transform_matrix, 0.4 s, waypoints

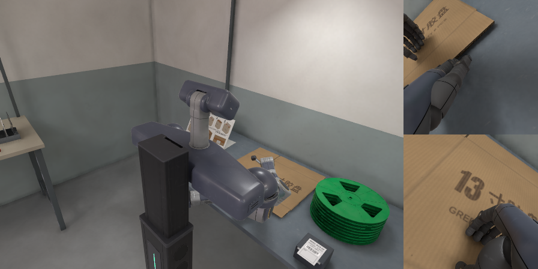R 658 74 31, -12 14 -98, 99 -2 -12, 41, tips 15 18 124, 21 75 125, 4 73 124, -12 74 121, -28 78 110. L 402 3 -9, 0 0 -100, -99 13 0, 29, tips 56 -104 74, 27 -144 97, 4 -153 102, -18 -145 97, -40 -123 85. Base. Camera -466 -520 996, 62 63 -46, 72 -69 2
right matrix: 0.035 0.992 -0.118 0.658 0.991 -0.018 0.136 0.074 0.133 -0.122 -0.984 0.031; gripper: 0.041; thumb: 0.015 0.018 0.124; index: 0.021 0.075 0.125; middle: 0.004 0.073 0.124; ring: -0.012 0.074 0.121; little: -0.028 0.078 0.110
left matrix: -0.126 -0.992 0.000 0.402 -0.992 0.126 -0.003 0.003 0.003 -0.001 -1.000 -0.009; gripper: 0.029; thumb: 0.056 -0.104 0.074; index: 0.027 -0.144 0.097; middle: 0.004 -0.153 0.102; ring: -0.018 -0.145 0.097; little: -0.040 -0.123 0.085
base: 0.000 0.000 0.000

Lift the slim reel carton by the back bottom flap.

right matrix: 0.039 0.990 -0.137 0.654 0.990 -0.019 0.139 0.073 0.135 -0.141 -0.981 0.022; gripper: 0.045; middle: 0.004 0.080 0.127; ring: -0.013 0.079 0.122
left matrix: -0.125 -0.992 0.001 0.408 -0.992 0.125 -0.004 0.004 0.003 -0.002 -1.000 -0.009; index: 0.027 -0.143 0.097; ring: -0.018 -0.144 0.098
